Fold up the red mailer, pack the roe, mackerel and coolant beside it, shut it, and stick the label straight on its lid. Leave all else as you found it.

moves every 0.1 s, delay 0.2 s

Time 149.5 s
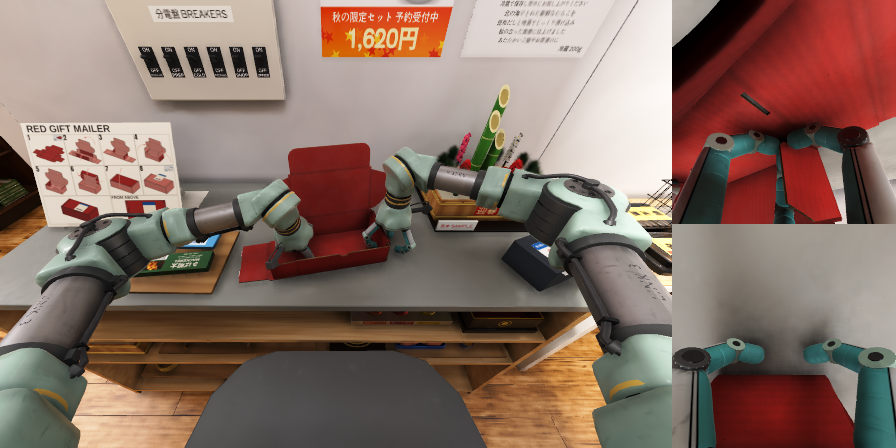C542 R537622364500600500468500405052t500468632i527516632m466519635e589556317 L477623360510594534401511497009t500513630i504489631m488494633e406572314 E500542

R500499494500507500500m518490492
R502499488500514500500
R504498482500520500500m517491491
R506498477500524500500 Li506497505
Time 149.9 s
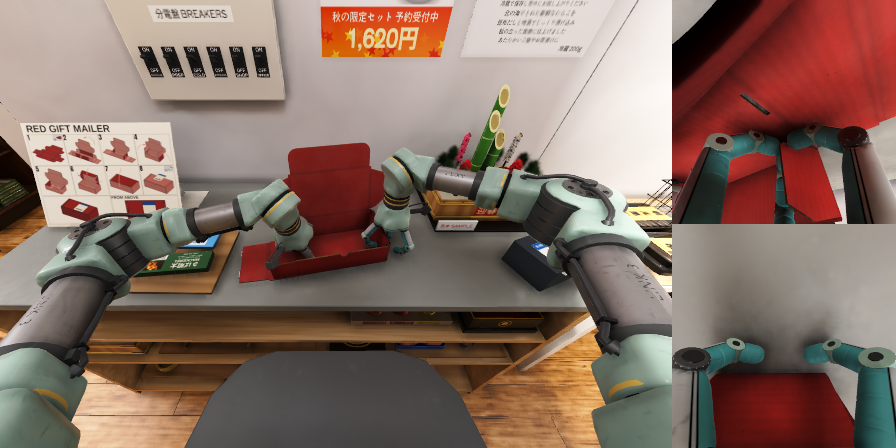C542 R536622362500600500463500407049t500468632i527516632m469515634e589556316 L477623360510594534401511497010t500513630i503489631m488494633e406572314 E500542

R507498476500525500500m517494492
R506498476500526501500m516495492
R505499479499526503500m517496492
R504499483498524505500 Lt500515508i505498505
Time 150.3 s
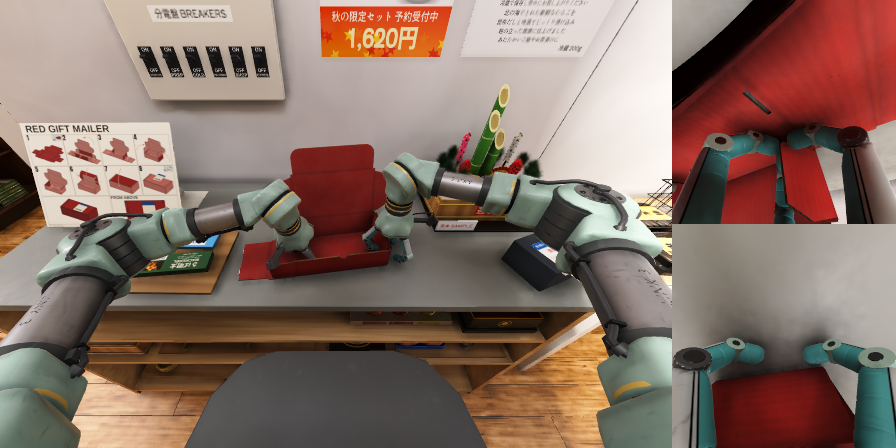C542 R536622356500600500441500419048t500468632i527516632m471514633e593558314 L477623360510594534401511498010t500513630i504488631m488494633e406572314 E500542

R504500489498518505500m516495492
Li505499505
R504499497499505502500
hold
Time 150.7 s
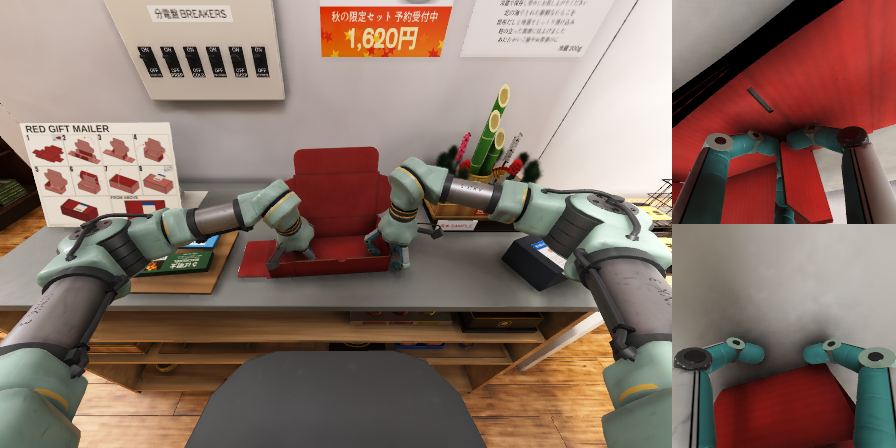C542 R536622352496600500427497432048t500468632i527516632m472518633e596560313 L477623360510594534401512498010t500512630i504488631m488494633e406572314 E500542

Lt500516509
Rm514491492 Li505500505
R503499498t500504500i496498500m504496498
R501499498499501502500m501498499
R500499497i496498500m500498499
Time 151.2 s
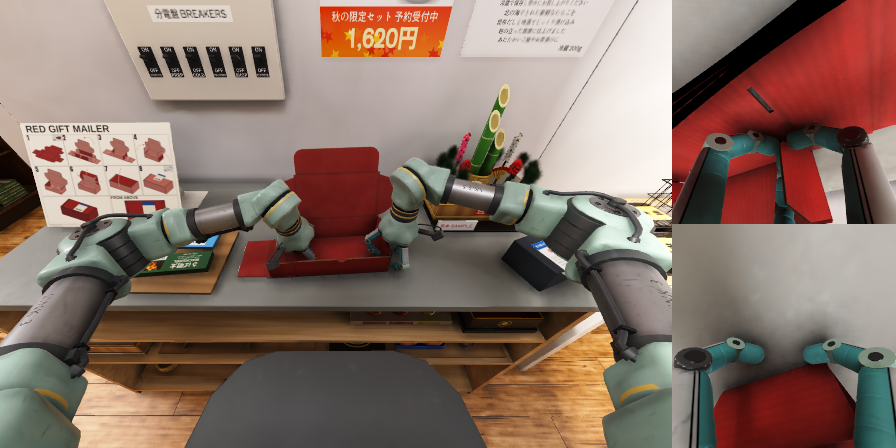C542 R536622352495600499425496434048t500469632i527515632m472518633e597561312 L478623360511594534401512498010t500512630i504488631m488494633e406572314 E500542

R498499498499501503500t500504500i496498500m502497499 Li505501504
R497499498499500503500t500506500i496498500
R496498498499500504500i496498500 Li504500504
R495498498500500504500t500504500i496498500m504498499
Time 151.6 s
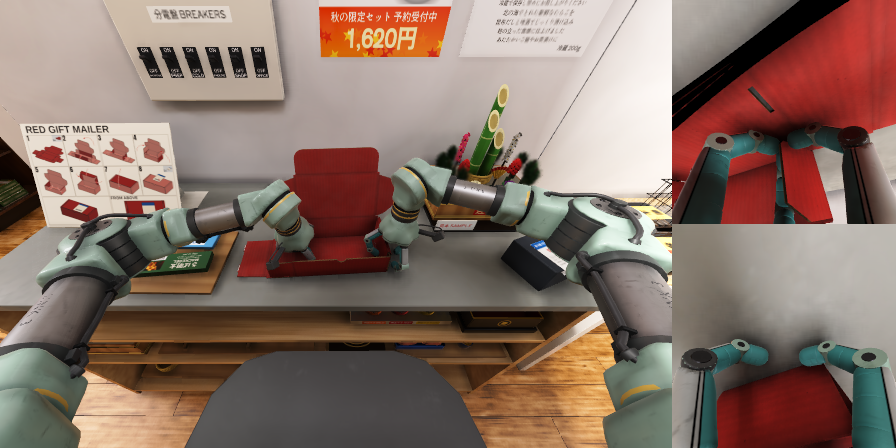C542 R536622351493600498425493434043t500475632i522513632m468519634e597562312 L477623360510594534401511498010t500513630i504489631m488494633e406572314 E500542

R495498497500500504500t500503500i496498500 Li504501504
R494498497500500503500i496497500
R494498497499500503500i496497500
R494498498t500501500i496497500
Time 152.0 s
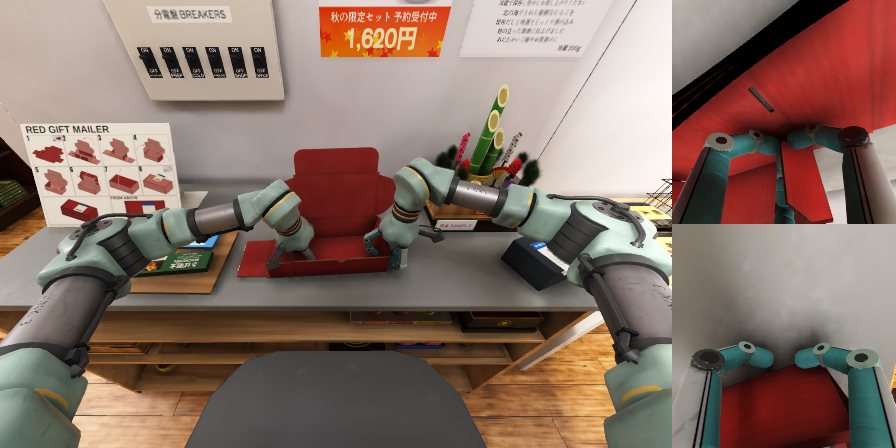C542 R535622351489599498425491434036t500479632i518511632m469518634e598562311 L477623360510594534401511498010t500513630i504489631m488494633e406572314 E500542

R494499498t500502500i496498500m502499500
R494499498500500501500i496498500
R494499497t500502500i496498500
R495499497t500502500i496498500 Li504501503
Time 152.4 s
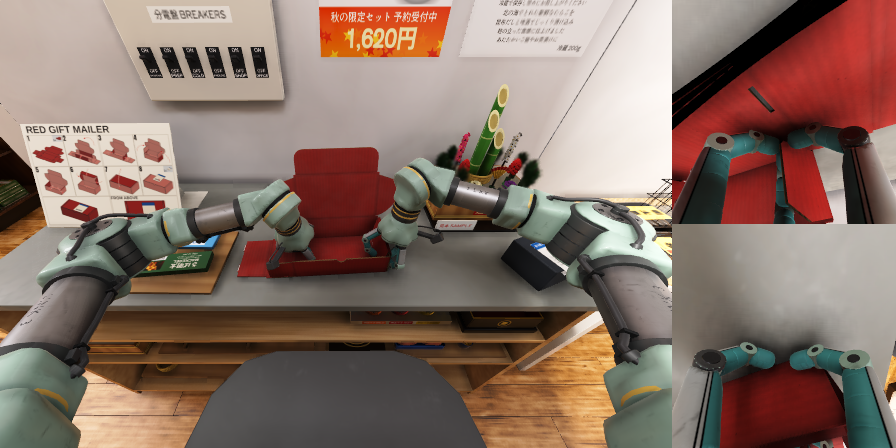C542 R533622350487599497425488434030t500481632i513507632m470517634e598563311 L477623360510594534401511498010t500513630i504489631m488494633e406572314 E500542

Rt500503500i495499500
Ri494500500 Li503501503
Rt500503500i494500500
Rt500503500i494500500
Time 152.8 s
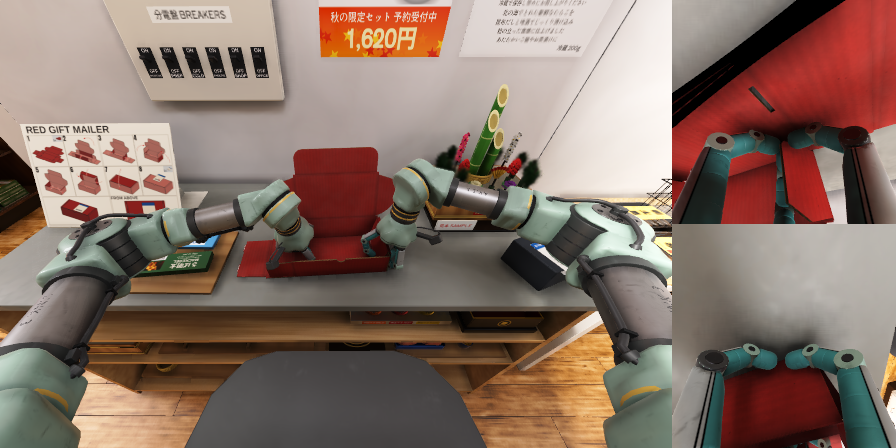C542 R532622349486599498426488434025t500484633i511503633m470517634e598564311 L477623360510594534401511498010t500514630i504489631m488494633e406572314 E500542

Rt500503500i493500500
Rt500503500i494500499
Rt500503500 Lt500514509
Rt500503500
Rt500504500 Lt500513509
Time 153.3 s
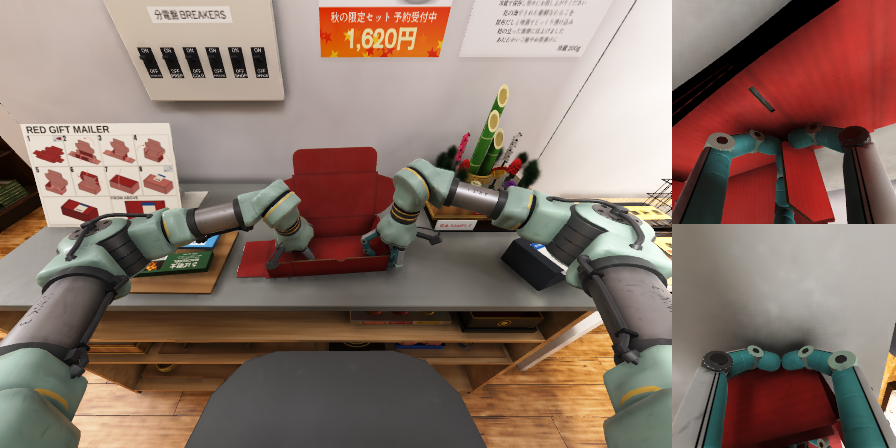C542 R532622349486599498426488434020t500489633i508501634m470517634e598564311 L477623360510594534401511498010t500514630i503489631m488494633e406572314 E500542

Rt500504500
Rt500505500 Li503500502
Rt500505500
Rt500501498i495500497m504498499
Rt500501497i494500496
Rt500503497i492499496m505497497 Lt500512509
Ri493499497
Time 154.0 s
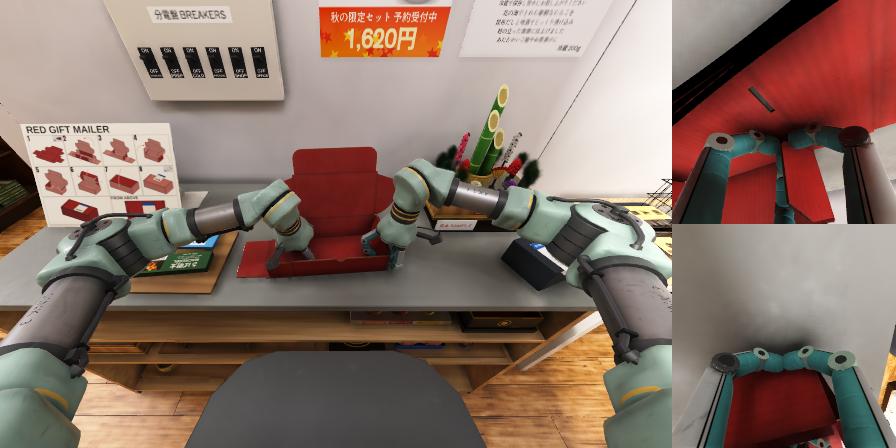C542 R532622349486599498426488434017t500492633i508502634m471517634e598564311 L477623360509594534401511497010t500514630i504489631m488494633e406572314 E500542

Rt500503499
Li503501502
hold
Rt500502499i494500497
Rt500502498
hold
Rt500501498 Lt500512509
Ri494501497
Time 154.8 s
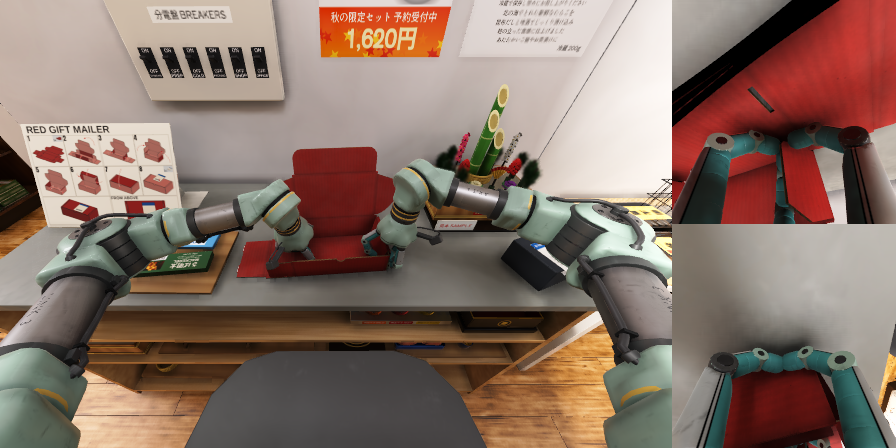C542 R532622349486599497426488434015t500492632i508501633m473516633e598564311 L477623360509594534401511497010t500513630i504489631m488494633e406572314 E500542

hold
hold
hold
hold
hold
Rt500501499 Li503502501
hold
hold
Li502502502
Lt500512509
hold
Ri495502498
hold
Lt500511509
Li502503501
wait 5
Rt500501499
R498499500501497500500t500500499i496503498
R499499500504491499500t500493500i504507499m503498499
R500499500506485498500t500485501i512512500m504497500
R499499499507480496500t500483501i515513500m505497500 Li502504501
R499499498507479495500i514511501
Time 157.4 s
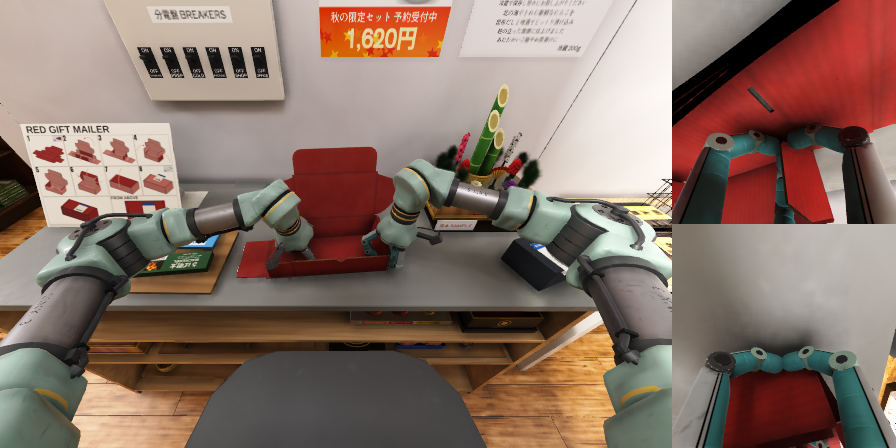C542 R532622349486599498427489432017t500490632i508502632m473516632e598563311 L477623360509594534401511497010t500513630i504489631m488494633e406572314 E500542

R498499497507479494500t500495500i510507500m505498499
R497499497506481494500t500499500i503501500m505498499
R497499497506485494500i499499500
R497500496505489494500t500501500i498498500
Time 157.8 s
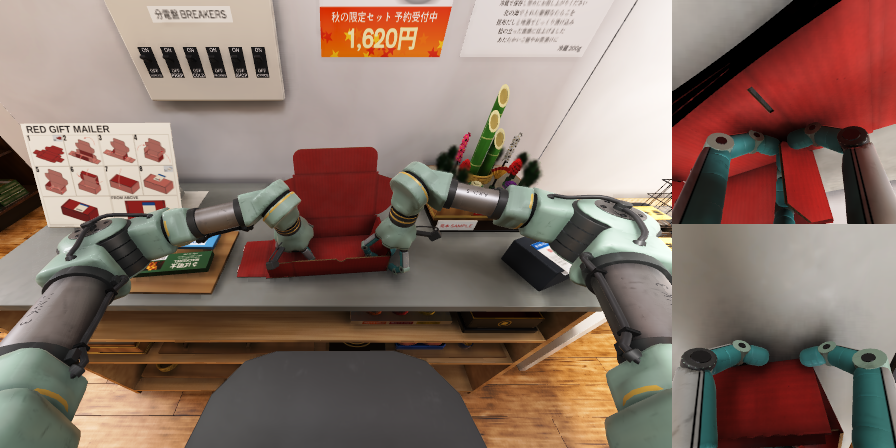C542 R533622349491600504445499416040t500473633i525516632m476513633e598560312 L477623360510594534401511497009t500513630i504489631m488494633e406572314 E500542

R497500496505494495500i498498500m503499499
R497500496t500501500
R497500498502500498500
R498500499501500499500
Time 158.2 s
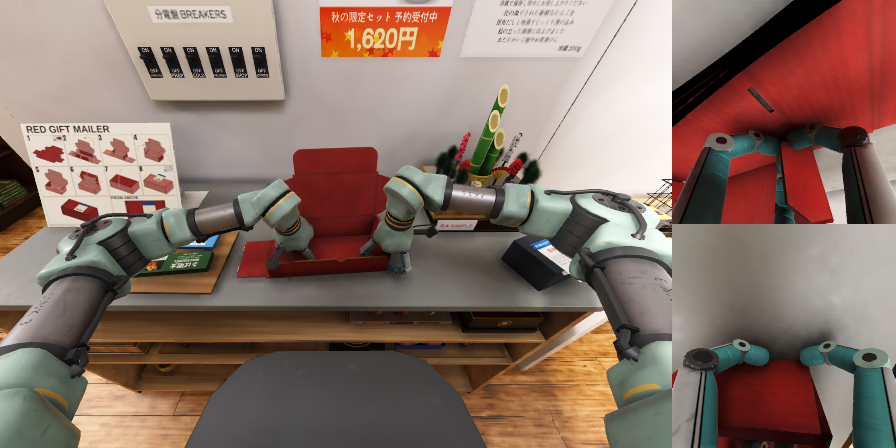C542 R532622348497600509456507410036t500474633i523514632m478512633e597559313 L477623360509594534401511497009t500513630i504489631m488494633e406572314 E500542

Rm502500500 Li502505501
Rm502501500
Rm501501500
hold
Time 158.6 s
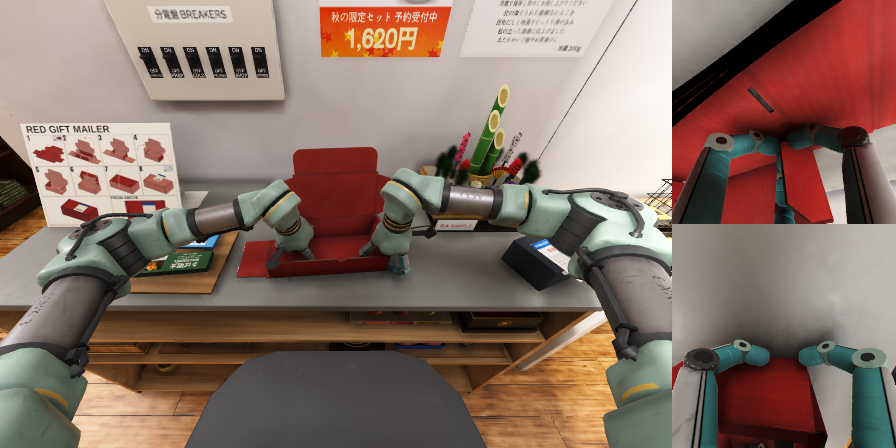C542 R532622348498599510456508410034t500474633i522513632m479512632e596558313 L477623360509594534401511497009t500513630i503489631m488494633e406572314 E500542

hold
Rm500501500
hold
R498500500
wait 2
Rm500500499 Lt500512509
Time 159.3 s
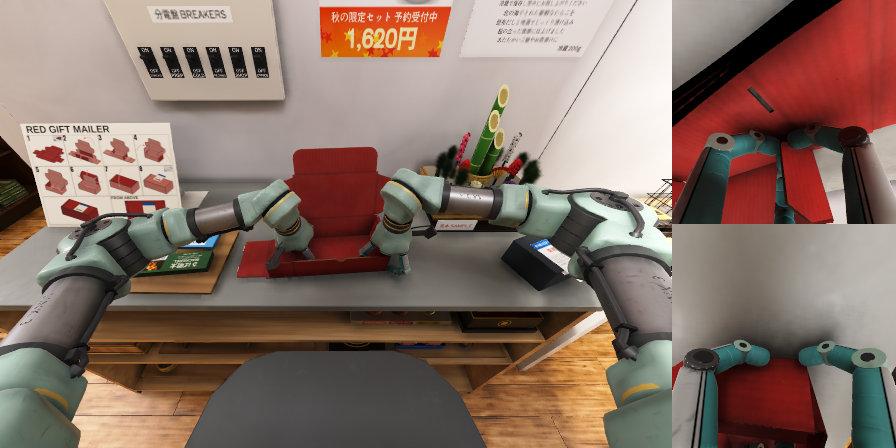C542 R532622348498599510456508410035t500474633i522513632m479513633e596559313 L477623360509594534401511497009t500513630i503489631m488494633e406572314 E500542

hold
hold
hold
Rt500503500i498499500m499500500
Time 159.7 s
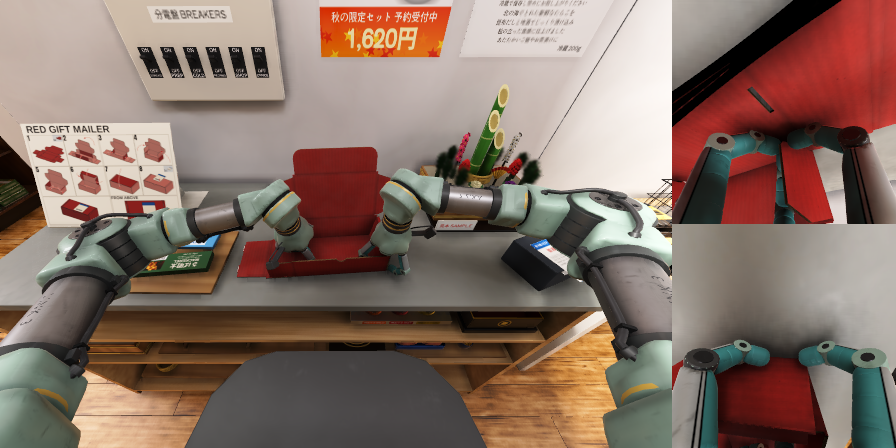C542 R531622348498599510456508410035t500474633i522513632m478513632e596559313 L477623360509594534401511497009t500513630i503489631m488494633e406572314 E500542

R500499500t500511500i491495501
R500499500500500501500t500512500i490494500m499500501
R501499500500500502500t500500499i498499498m503498499 Li503504501
R501499500500500503500t500501496i496497494m510494495
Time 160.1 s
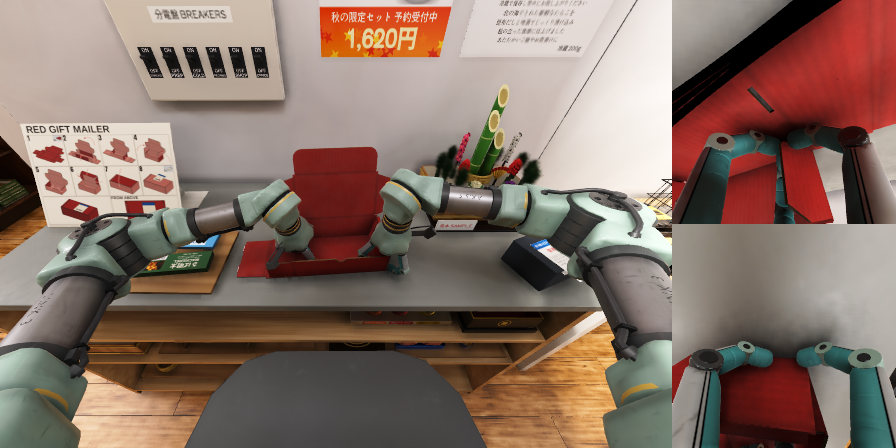C542 R532622348498599510456508411027t500482634i517510633m477514632e596559313 L477623360509594534401511497009t500513630i503490631m488494633e406572314 E500542

R501499500499500504500t500505493i491495491m515491491
R502499500499500505500t500505495i492496493
R502498500499499506500t500504499i495498499m508495497
R502498500500499507500t500503500i495498499m508495496
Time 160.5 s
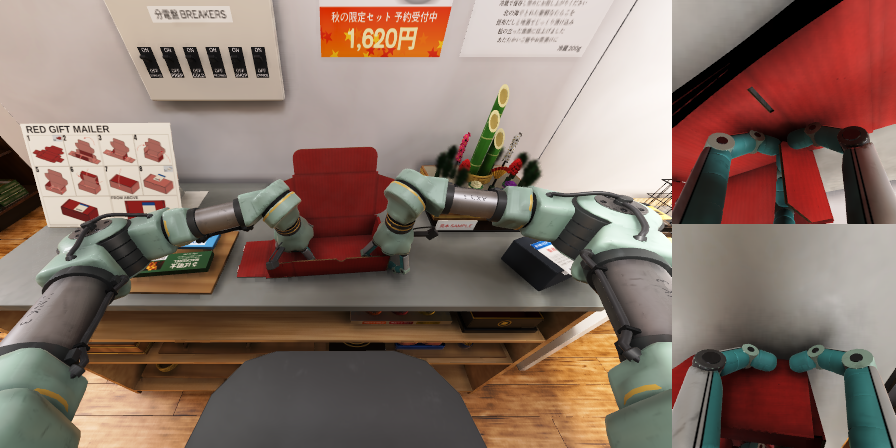C542 R532622348494599510456506410016t500484629i513506628m484509629e598559312 L477623360509594534401511497009t500513630i503490631m488494633e406572314 E500542

R502498500500499507500t500505499i493498497m510494494
R502498501500500506500t500506497i492497495m513493491 Li503503501
R501498501500500504500t500506497i491496494m514492490
R501498501500500503500t500506496i491497494m515492488
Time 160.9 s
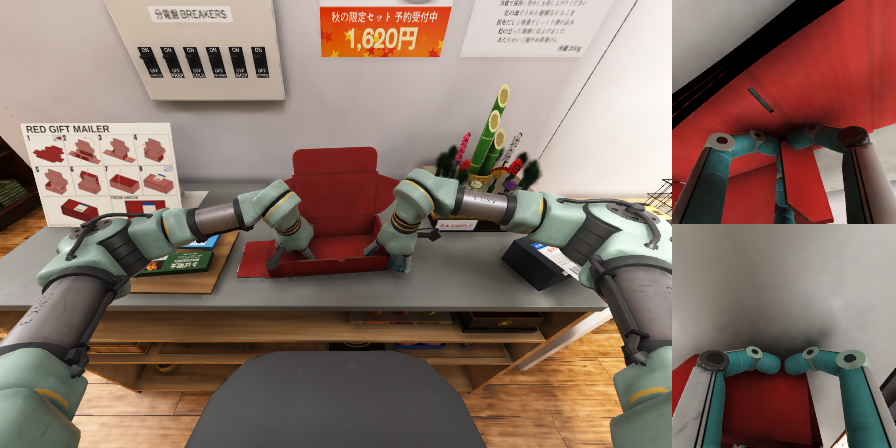C542 R532622348486599509457503410010t500488628i509504627m484508630e602562309 L477623360509594534401511497009t500513630i503490631m488494633e406572314 E500542

Rt500509496i489496494m519489487
Ri491497495m518490488
R500498500t500507497i492497496m516491490
Rt500505497i494498496m514491490
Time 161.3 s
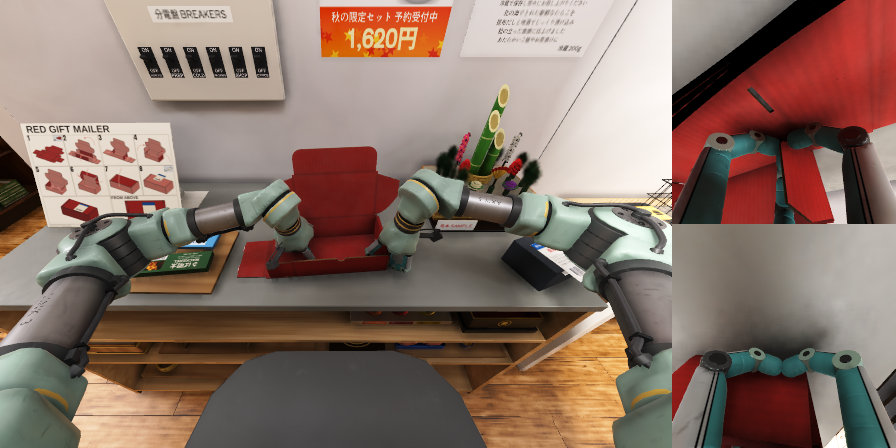C542 R533622348484598510457502410007t500490629i507502627m485509631e603563308 L477623360509594534401511497009t500513630i503489630m488494633e406572314 E500542

Rt500503498i496499498m512493492
Rt500501499i498501500m509494494 L495514499t500521509i515500502m494497500
Rt500501500i500502501m508495495 L496512499t500524510i518499503m494496500
Rt500499500m507496495 L497510499t500526510i522500503
Rt500499501i501502502m506496496 L497508499t500527510i521499505
Ri501502502 L496506499t500526510i521499506
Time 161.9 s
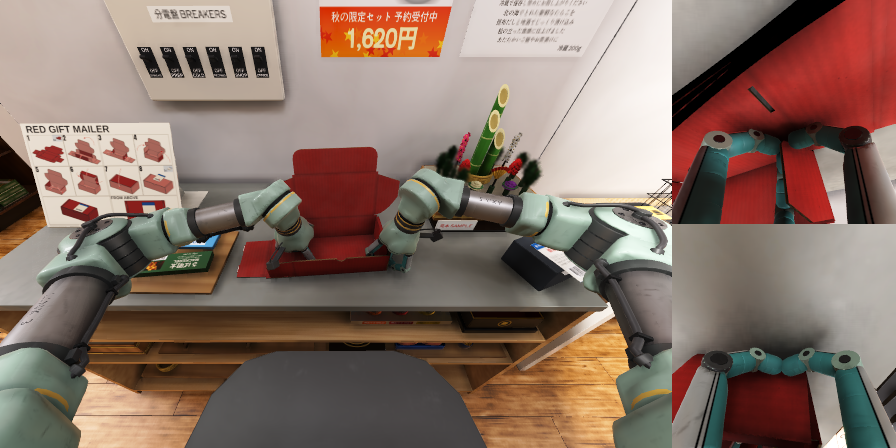C542 R532622348484598509457502410007t500490629i507502628m485509633e603563308 L477623360509594534401511497015t500516630i508491628m484491633e407572314 E500542

L497505498t500522508i517500505
Ri501502501 L497499498t500507505i508499504
Rt500499500m505497496 L497490498t500496501i499498503
L497478498t500492499i496498502
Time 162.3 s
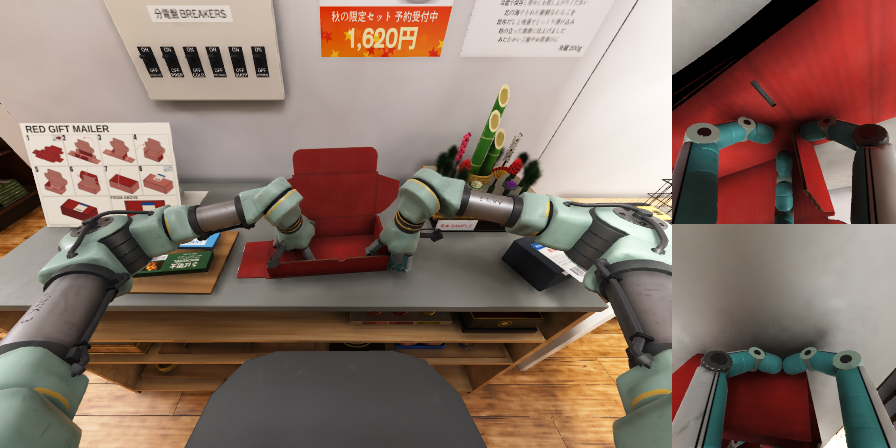C542 R533622348484598509457502410009t500489630i508503629m485509633e603563308 L478622360509594533401510497034t500530634i522492631m482490633e407571314 E500542

Rm505497497 L499464499t500491497i495499500
Rm504498498 L500452499t500495496i497500498m503502498
Rm505497497 L500448499t500495497i495502497m506503497
Ri499501500 L500455499t500496497i495503496m507504496
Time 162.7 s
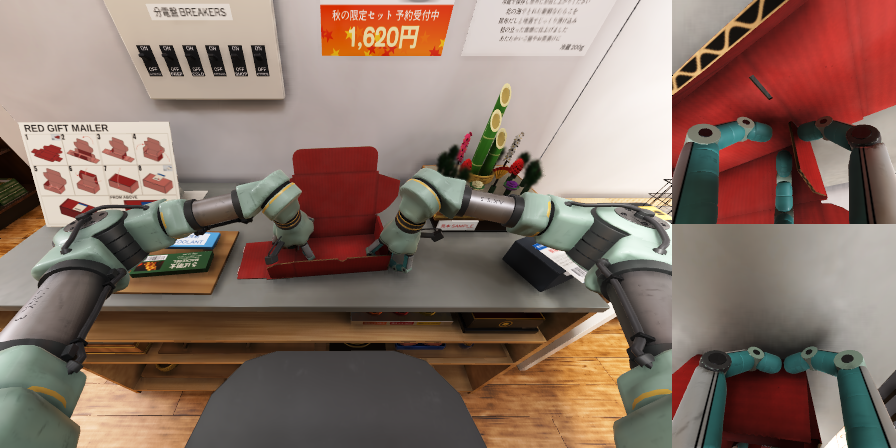C542 R533622347484598509456501410010t500488630i509504629m485509632e604562307 L477615359509594533401510497027t500523633i519489633m482490633e407565314 E500542

Rt500502500i498500499m506497496 L500471499i496502498
Lt500501501i502499502m496497502
Rm506497497 Lt500502502
Ri498500500
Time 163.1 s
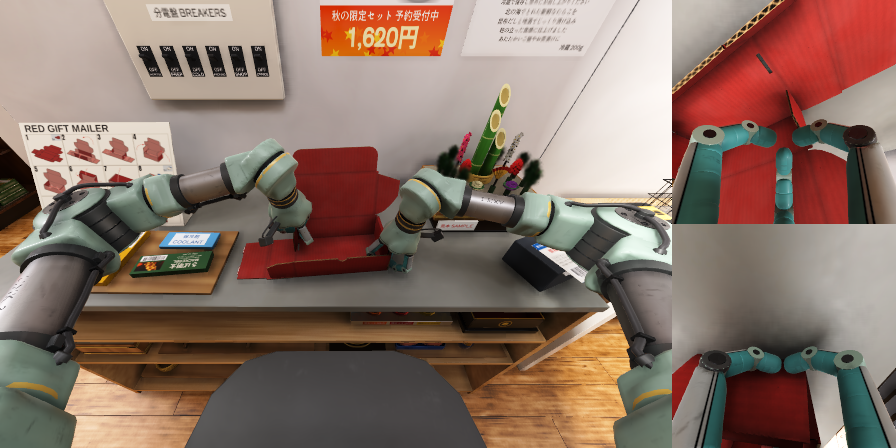C542 R533622347484598509457502410010t500488630i509504629m485508632e604562307 L477603359509594533401510497016t500518630i515492629m489494629e407558315 E500542

Rt500501500i499501500 Lt500501501
hold
Rm505497497 Lm499500501
Ri500501500
Rt500500501 L499498500
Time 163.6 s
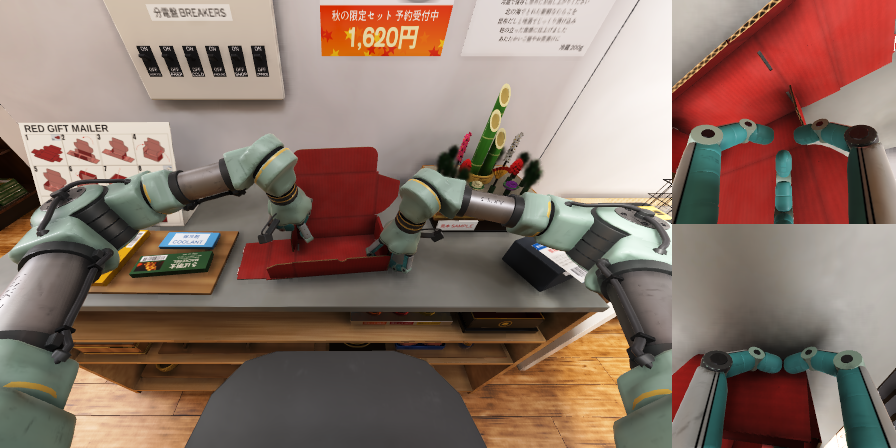C542 R533622347484598509457502410010t500489631i509504630m485509633e604562307 L477602359508594533401510497025t500521632i518490632m482490633e407558315 E500542

hold
Ri500501501m504497498
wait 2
Ri500501500 L516488491496513501500t500495500i496502500m505503499
Rm504498497 L532477483492527501500m505503499
Rt500499500 L549471480488539501500t500495500m504503500
Rm504498498 L556475483487543500500t500496500i496502500m504502500
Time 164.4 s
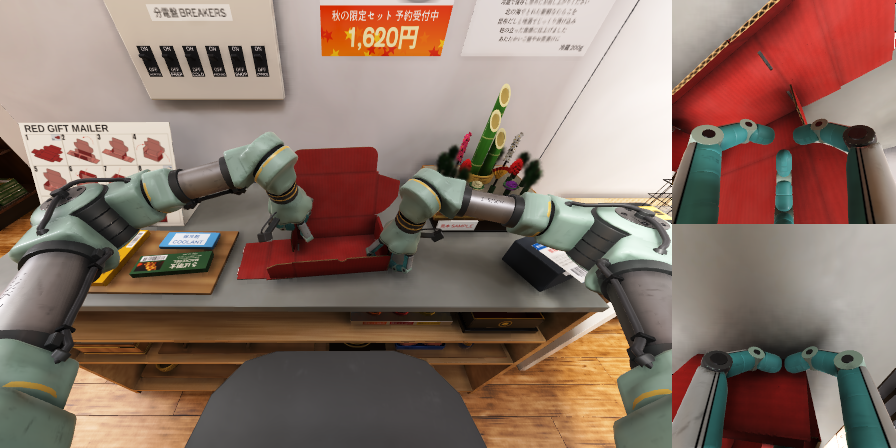C542 R533622347484598509457502410010t500488631i510504630m485509633e604562307 L479601358510595531400510502021t500518632i516491632m484491633e407558316 E500542

Ri500501500 L560483491492541498500t500496500i496502500m504502500
L562492498497537495500t500496500i496502500m504502500
Rt500501500 L564500505503533491500t500496500i496502500m504502500
Ri499500500 L567507510506530489500t500496500i496502500m504502500
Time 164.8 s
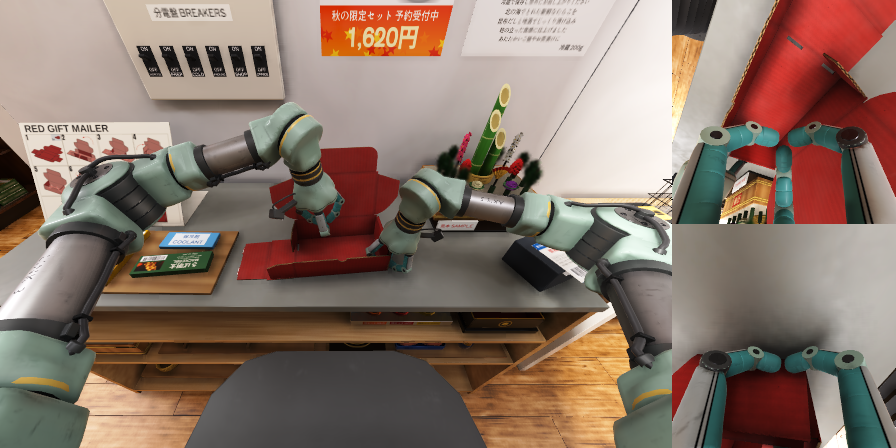C542 R533622347484598509457501410011t500488631i510504630m485509633e604562307 L496594353519597513411512543010t500513632i512493632m489494632e419551320 E500542

L570515517508529487500t500496500i496503500m504503500
Rm504498497 L569519521509526487500t500496500i496503500m504503500
L551516517507519490500t500495500i496503500m504502500
L529510510t500499499i498501499m502501499
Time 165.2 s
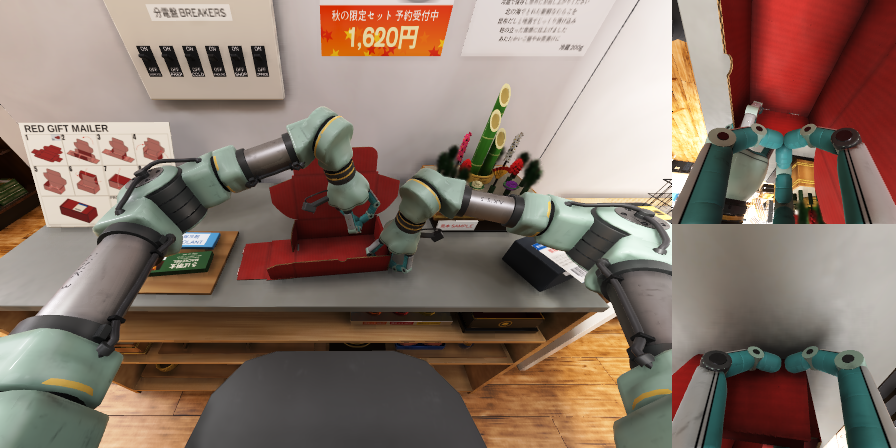C542 R533622347484598509457502410011t500488631i510504630m485509633e604562307 L518596357534594509432518571001t500508633i508495633m493496633e433554323 E500542

Rm504498498 Lt500497498i496502497m505503497
Lt500496497
Lt500496498
hold
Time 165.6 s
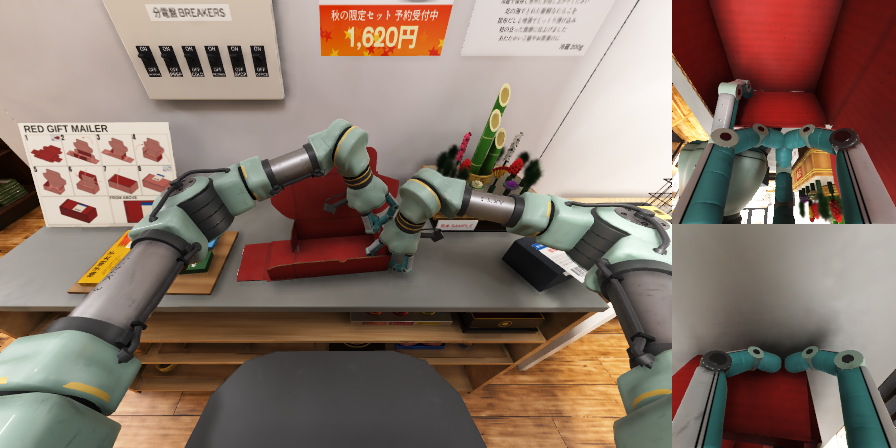C542 R533622347484598509457501410011t500488631i510504630m485509633e603562307 L528600360541591508443519580000t500508633i507496633m494496634e442559323 E500542

Li496503497
Rm503498498 L500499499
L505503501
L509507504500499500500
Rm503498499 L509510504
L506511502t500497498
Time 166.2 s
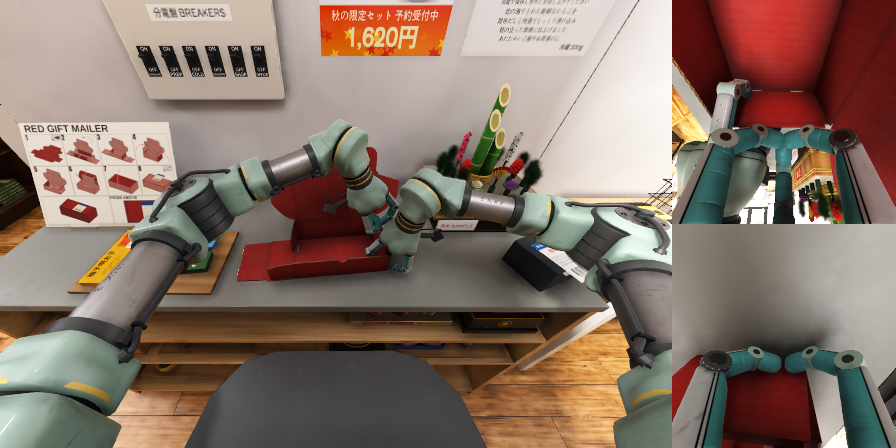C542 R533622347484598509457501410011t500488631i510504630m485509633e604562307 L529600360541591508442519580000t500507633i507496633m494496634e444560323 E500542

R499500499 L502511500
R499501499 L500511499m504502497
R499502499i500501500 L499511499
R499503499 L499511499
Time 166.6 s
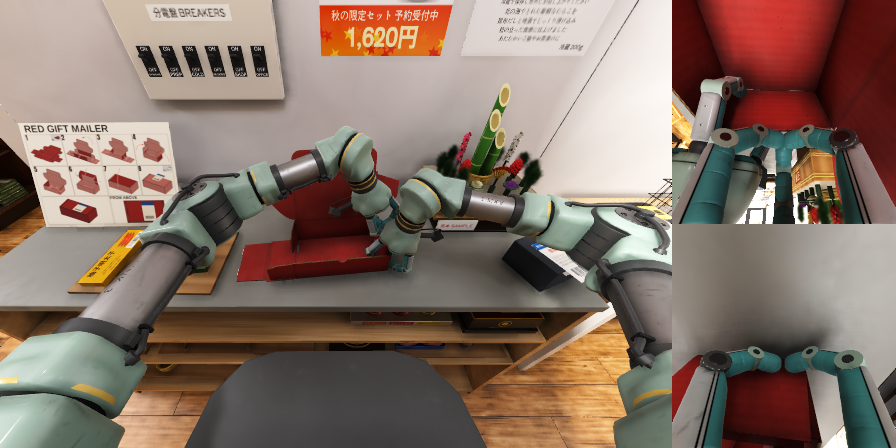C542 R533622347484598509457501410011t500488631i510504630m485509633e604562307 L531604361541591509442519579000t500507633i507496633m494496634e446562323 E500542

Rt500501499i499500500 L498513499t500496497i494504496m506504495
R499504499t500502499m504498498 L498514499t500495497i493505496m508505494
R499504499i498499499 L498514499
R499504499m505498498 L499515499t500495498
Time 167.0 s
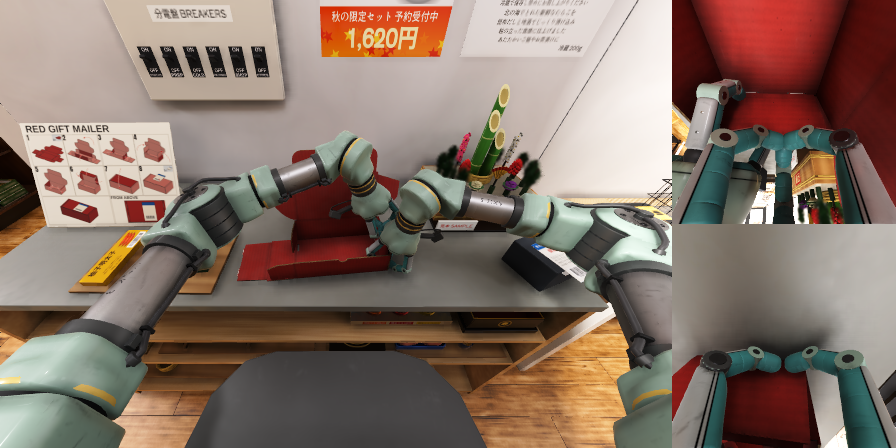C542 R533622348484598510456502410011t500488631i510504630m485508633e604563308 L531605362541591509442519579000t500506632i506496631m494496633e445563324 E500542

Rt500502499m505498498
hold
hold
R499503500 L499515499
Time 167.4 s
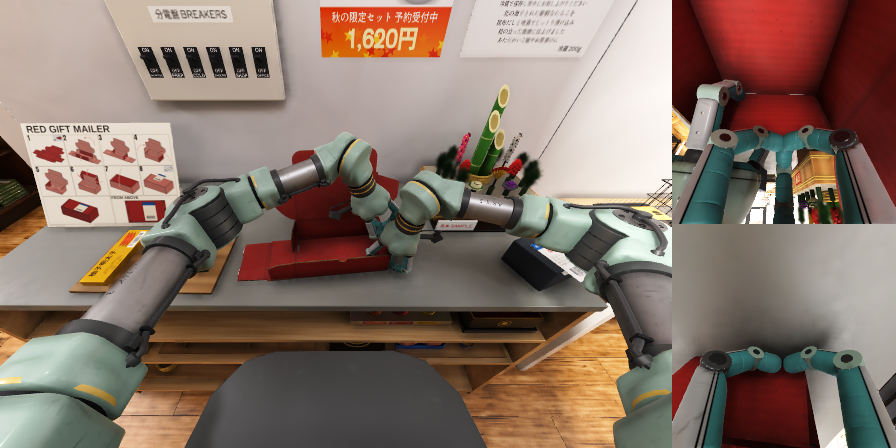C542 R533623348484598510456502410010t500488631i509503629m485508633e604563308 L531606362542590509442519579000t500506631i505495631m493496632e445563324 E500542

L498516499500499501500
R499504500 L498517499
L498518499
R499504499 L498518499
R499504499 L498519499
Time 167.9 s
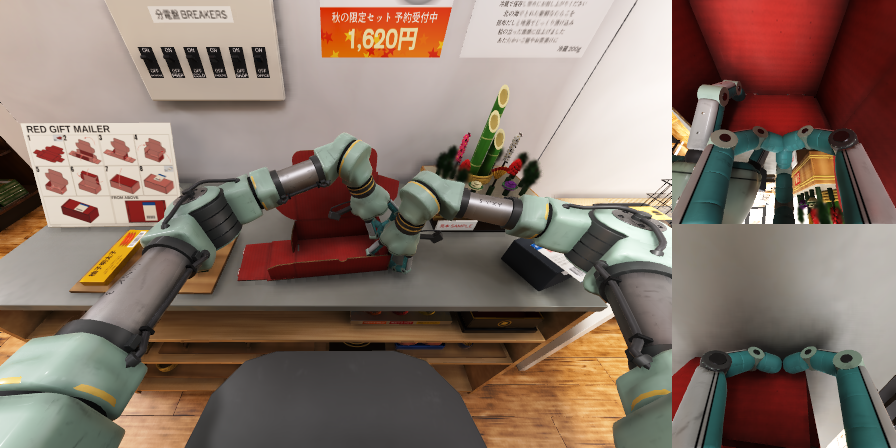C542 R533623348484598510456502410009t500488630i509503629m486508633e604564308 L531606363542590510442518579000t500506631i505495631m493496632e445564324 E500542

Ri499501500m505497497
R499505499t500502499 L498519499
hold
L499519499
Rt500503500i498501500m506497498
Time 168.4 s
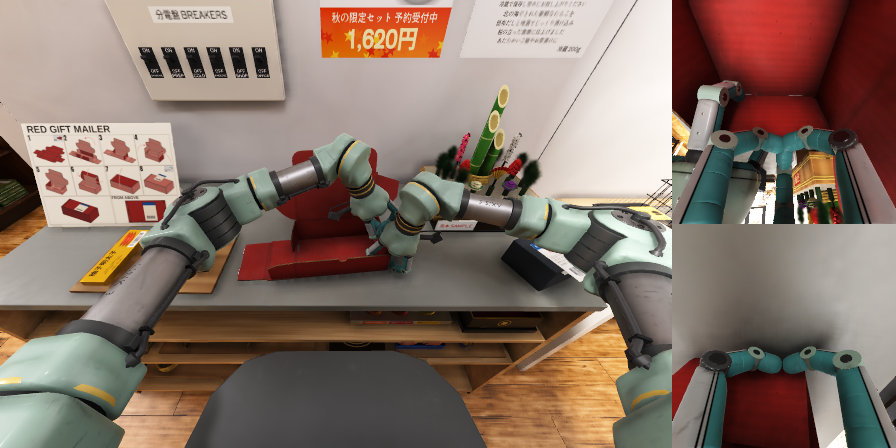C542 R533623348484598510456502410009t500488630i509503629m485508632e604564308 L531606363542590510442518579000t500505631i504494630m493496631e445564324 E500542

Rt500503499i498500499m507497497
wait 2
R499502501499498500500t500502500i499500500m504498499
R499502502499496500500t500500501i500500501m500500501 L500519499
R499501502499496499500t500498500i501501500m499501500
R499500502500497498500t500496500i503502500m498501500
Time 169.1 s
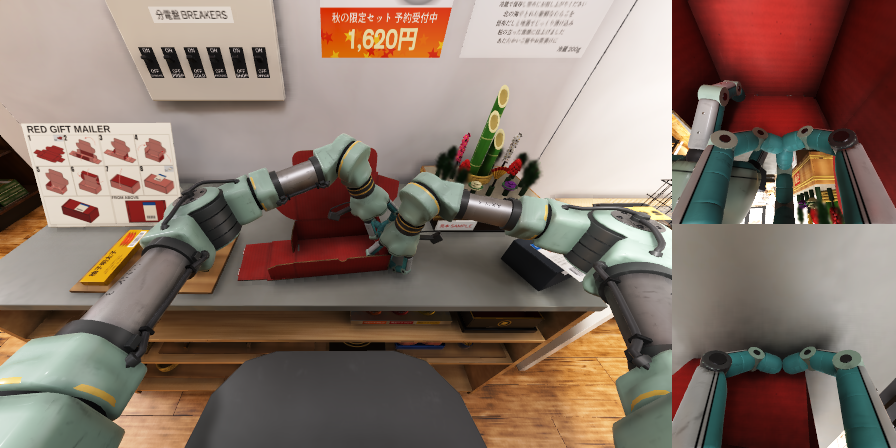C542 R533624348484598509457501410009t500489630i508503629m485508632e604564309 L531606363542590510442518579000t500505631i504494630m492496631e445564325 E500542

R499498501500499497500t500495501i504502500m497502500 L500519499
R499497501501500497500t500496500i504502500m496502500
R500497501
R500497500t500497501i504504502m500500501
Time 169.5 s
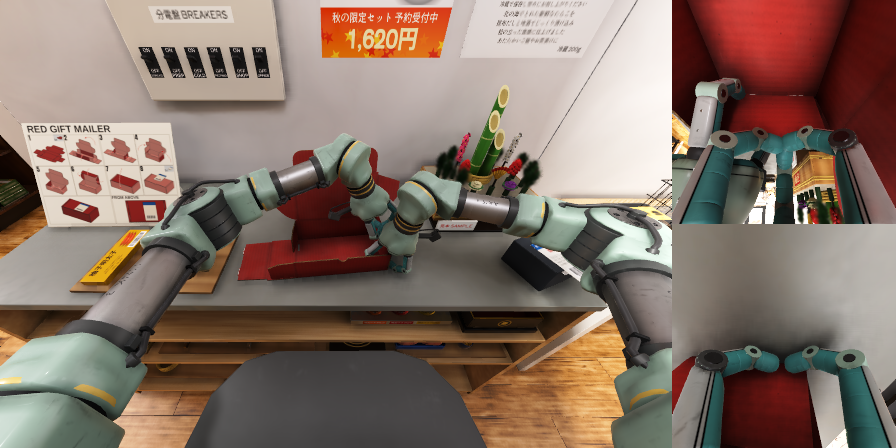C542 R533623349486599509460502409017t500484630i512504629m482510632e603563309 L531606363542590510442518579000t500505631i504494630m492496631e445564324 E500542

Rt500497502i504504503
Ri504504502
Ri503503502m501500500
Rt500499501
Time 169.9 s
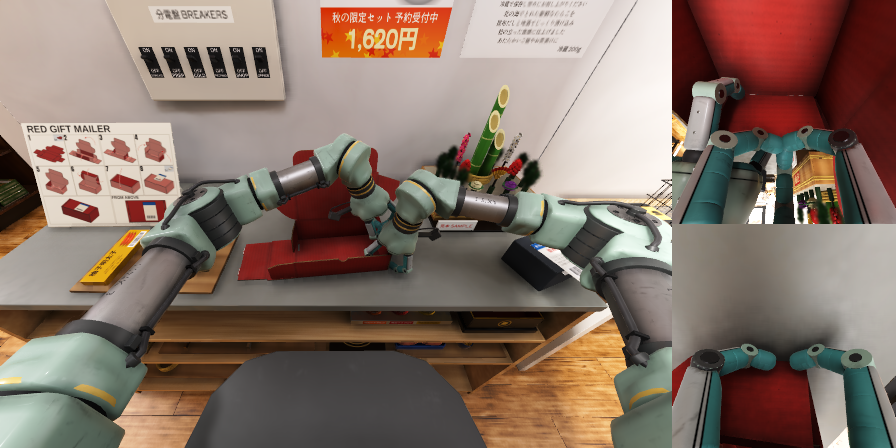C542 R533623349487599509459503409023t500481632i516508631m482510633e602562309 L531606363542590510442518579000t500505631i504494630m492496631e445564324 E500542

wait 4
R501500501
R502500501
hold
hold
hold
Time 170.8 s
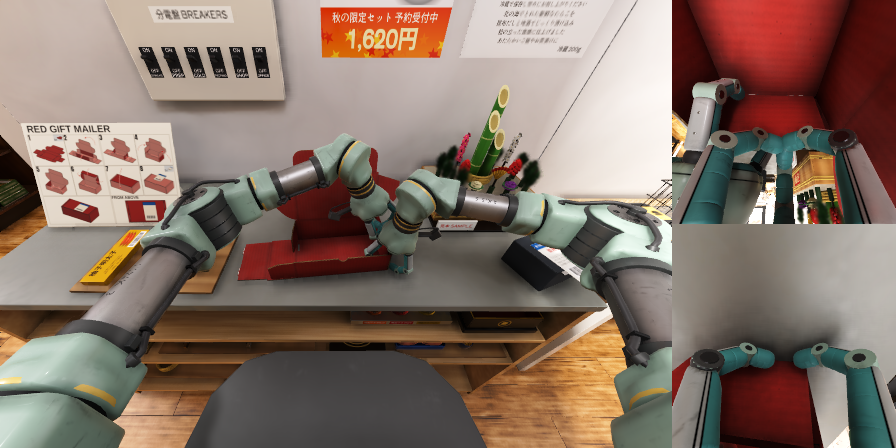C542 R533623349487599509459503409025t500480633i517510632m482510633e603562309 L531606363542590510442518579000t500505631i504494630m492496631e445564324 E500542

R500500500
hold
R500500499500502500500
R499499497500506501500 L500517499499500501500
R499498494500511502500 L500516499
R499497492500516502500 L501514500
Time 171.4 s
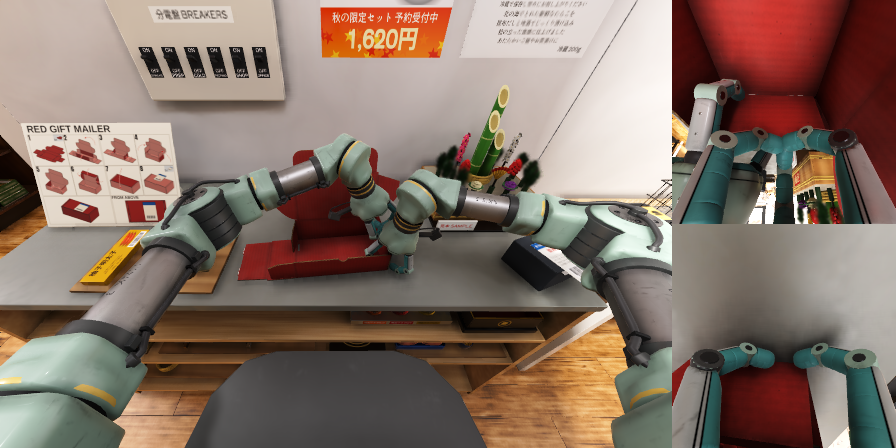C542 R533623348487599510458503409025t500480633i517510632m482510633e603562309 L531606363542590510442518579000t500505631i504494630m492496631e445564324 E500542

R500497491501521503500 L501513500
R499496491501524503500 L501511499
R499496491502527503500 L500510499
R498495492502530503500 L500508499
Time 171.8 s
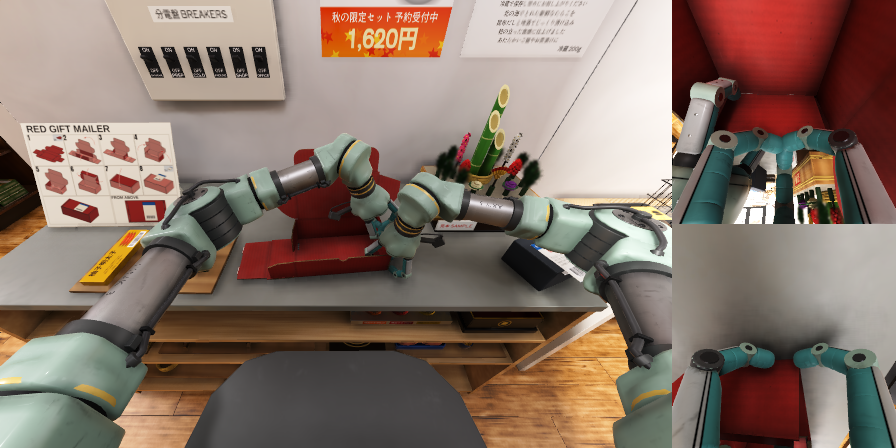C542 R533622346486598513444503418025t500480633i518510632m482510633e604563308 L531606363542590510442518579000t500505631i504494630m493496631e445564324 E500542

R497495494503529504500 L500507499
R497495495503527505500
R497496499503521505500 L500506499
R497497502
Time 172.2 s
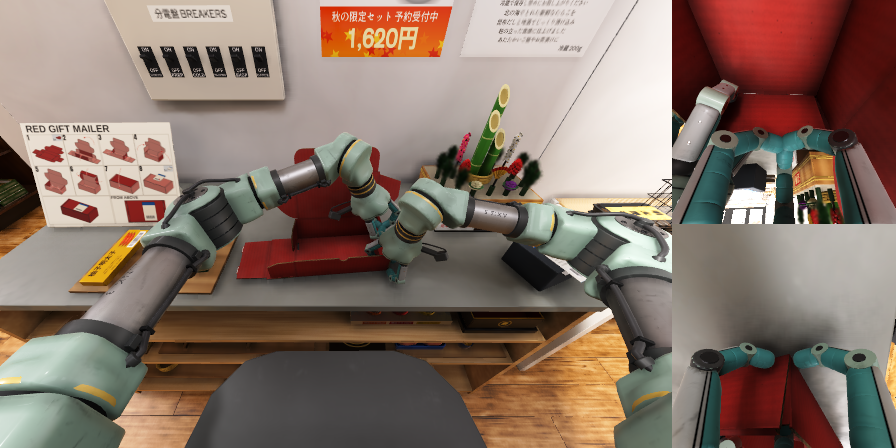C542 R533621344487597519421502439025t500480633i517510632m482510633e605566307 L531606362542590510442518579000t500505631i504494631m493496632e445563324 E500542

R498498505 L499505500
R498497507
R498497507
R499498507m499499500 L500506498
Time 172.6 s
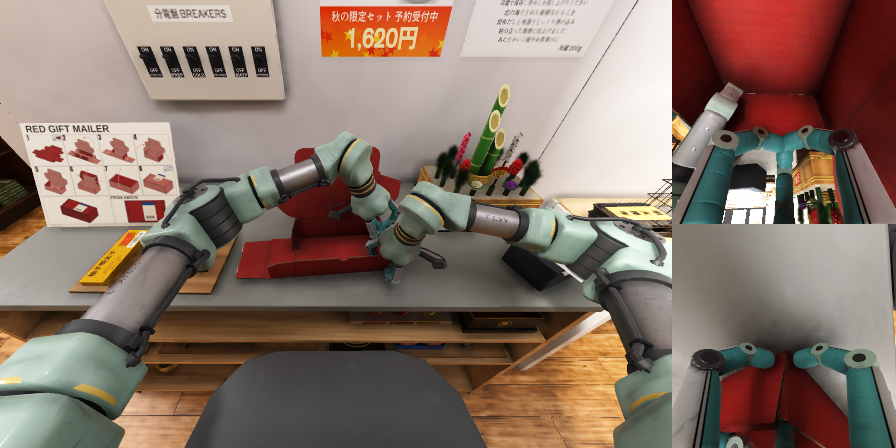C542 R532620344487596523413500451024t500480633i517510632m483511633e605567306 L531606362541591509442518579000t500506632i504495631m493497632e445563324 E500542

R499498506
R499497505499501500500m498498500
Rm497498500
hold
